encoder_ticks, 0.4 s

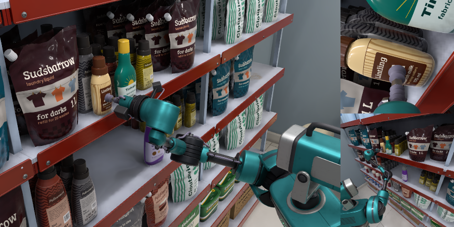R joints 125 18 -59 76 -5 -102 -68, 571 -229 1422, 73 -68 0, -34 -37 -86, 0. Torso joints 424. Camera 583 719 1859, -17 -87 -46, -98 19 1
3473,2252,1381,2907,1991,883,1274,0,424

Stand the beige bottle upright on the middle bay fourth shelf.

3474,2257,1409,2972,2013,880,1250,0,424
